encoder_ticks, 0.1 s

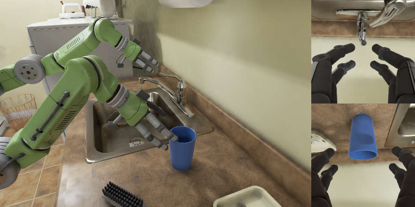R joints 1 26 31 78 140 111 58, 733 -224 1075, 69 -8 -72, 12 99 0, 104, tips 18 -60 147, 18 61 147, -18 61 147, -18 -61 147. L joints -6 37 57 27 151 84 71, 819 133 1155, 77 -1 -64, 2 100 0, 30, tips 18 23 147, 18 -23 147, -18 -23 147, -18 23 147. Torso joints 695. Camera 589 -618 1386, 27 84 -48, 95 -32 -3
2056,2346,2399,2933,3640,3310,2712,104,18,-60,147,18,61,147,-18,61,147,-18,-61,147,1975,2465,2700,2352,3770,3002,2854,30,18,23,147,18,-23,147,-18,-23,147,-18,23,147,695

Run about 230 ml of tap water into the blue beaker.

2059,2362,2372,2913,3664,3265,2734,98,18,-57,147,18,57,147,-18,57,147,-18,-57,147,1975,2466,2700,2352,3770,3002,2854,30,18,23,147,18,-23,147,-18,-23,147,-18,23,147,695
